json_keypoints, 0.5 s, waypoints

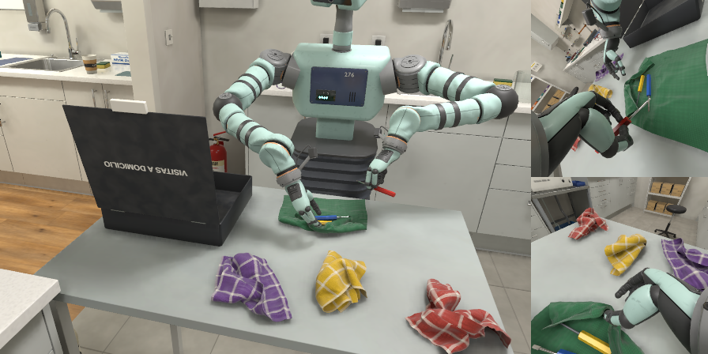R 597 -8 57, -33 54 -77, 94 13 -31, 15, tips 13 20 104, 13 59 105, 5 36 62. L 471 133 93, 0 0 -100, -85 53 0, 3, tips 16 -27 90, 16 -48 92, 5 -38 54. Base. Camera 1502 36 598, -88 -18 -43, -20 98 1
{"right": {"points": [635.9, -73.8, 150.1, 580.2, -10.7, 62.8, 613.5, -6.2, 51.9], "thumb": [12.9, 19.6, 104.2], "index": [12.7, 58.8, 105.1], "middle": [5.3, 36.2, 61.9]}, "left": {"points": [471.1, 132.9, 212.6, 461.3, 138.8, 92.7, 480.5, 126.8, 92.6], "thumb": [15.7, -27.5, 90.4], "index": [16.2, -47.8, 92.3], "middle": [5.3, -37.7, 54.3]}, "base": [0.0, 0.0, 0.000]}

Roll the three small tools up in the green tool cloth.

{"right": {"points": [613.6, -77.0, 164.0, 567.6, -19.1, 67.8, 601.8, -18.3, 58.5], "thumb": [12.8, 19.5, 104.2], "index": [12.6, 58.7, 105.1], "middle": [5.2, 36.2, 62.1]}, "left": {"points": [470.6, 133.8, 212.4, 462.0, 139.0, 92.4, 479.0, 128.4, 92.4], "thumb": [15.3, -31.4, 88.7], "index": [16.7, -43.0, 89.7], "middle": [5.3, -37.8, 54.3]}, "base": [-0.2, 0.1, 0.000]}
